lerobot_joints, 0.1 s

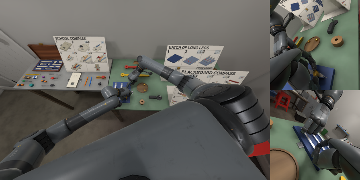R joints 25 38 -32 77 92 -74 -84, 516 -180 21, -2 15 -99, -12 98 15, 0, tips 35 77 94, 29 110 121, 6 40 65, -13 37 60. L joints 33 31 -76 102 31 -45 14, 413 -80 23, -1 1 -100, -38 93 1, 8, tips 17 -29 107, 25 -64 109, 6 -44 74, -13 -40 67. Torso joints 740. Base. Head -24 61. Camera 109 -25 696, 44 -19 -88, -40 -92 0
{"right_j1.pos": 25.3, "right_j2.pos": 38.0, "right_j3.pos": -32.0, "right_j4.pos": 76.9, "right_j5.pos": 91.5, "right_j6.pos": -74.0, "right_j7.pos": -84.1, "right_grip.pos": 0, "right_thumb_x.pos": 35.4, "right_thumb_y.pos": 77.2, "right_thumb_z.pos": 94.5, "right_index_x.pos": 29.5, "right_index_y.pos": 109.6, "right_index_z.pos": 120.8, "right_middle_x.pos": 5.6, "right_middle_y.pos": 40.1, "right_middle_z.pos": 64.8, "right_ring_x.pos": -13.0, "right_ring_y.pos": 37.3, "right_ring_z.pos": 59.6, "left_j1.pos": 32.7, "left_j2.pos": 30.6, "left_j3.pos": -75.6, "left_j4.pos": 102.5, "left_j5.pos": 30.8, "left_j6.pos": -44.7, "left_j7.pos": 13.9, "left_grip.pos": 9, "left_thumb_x.pos": 17.2, "left_thumb_y.pos": -28.9, "left_thumb_z.pos": 107.1, "left_index_x.pos": 25.5, "left_index_y.pos": -63.6, "left_index_z.pos": 108.9, "left_middle_x.pos": 5.6, "left_middle_y.pos": -43.6, "left_middle_z.pos": 74.4, "left_ring_x.pos": -13.1, "left_ring_y.pos": -40.2, "left_ring_z.pos": 66.5, "t1.pos": 740.0, "forward.pos": 0.0, "left.pos": 0.0, "turn_left.pos": 0.0, "pan.pos": -23.7, "tilt.pos": 61.5}

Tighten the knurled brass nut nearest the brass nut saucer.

{"right_j1.pos": 25.4, "right_j2.pos": 37.9, "right_j3.pos": -32.4, "right_j4.pos": 76.6, "right_j5.pos": 91.0, "right_j6.pos": -73.7, "right_j7.pos": -84.0, "right_grip.pos": 0, "right_thumb_x.pos": 35.3, "right_thumb_y.pos": 77.1, "right_thumb_z.pos": 94.5, "right_index_x.pos": 29.5, "right_index_y.pos": 105.7, "right_index_z.pos": 122.3, "right_middle_x.pos": 5.6, "right_middle_y.pos": 40.2, "right_middle_z.pos": 64.7, "right_ring_x.pos": -12.8, "right_ring_y.pos": 37.4, "right_ring_z.pos": 59.5, "left_j1.pos": 25.4, "left_j2.pos": 27.7, "left_j3.pos": -72.3, "left_j4.pos": 102.7, "left_j5.pos": 16.3, "left_j6.pos": -49.2, "left_j7.pos": 26.3, "left_grip.pos": 9, "left_thumb_x.pos": 17.3, "left_thumb_y.pos": -28.9, "left_thumb_z.pos": 107.1, "left_index_x.pos": 25.3, "left_index_y.pos": -63.6, "left_index_z.pos": 108.9, "left_middle_x.pos": 5.6, "left_middle_y.pos": -43.7, "left_middle_z.pos": 74.5, "left_ring_x.pos": -13.3, "left_ring_y.pos": -40.2, "left_ring_z.pos": 65.7, "t1.pos": 740.0, "forward.pos": 0.0, "left.pos": 0.0, "turn_left.pos": 0.0, "pan.pos": -23.6, "tilt.pos": 61.4}
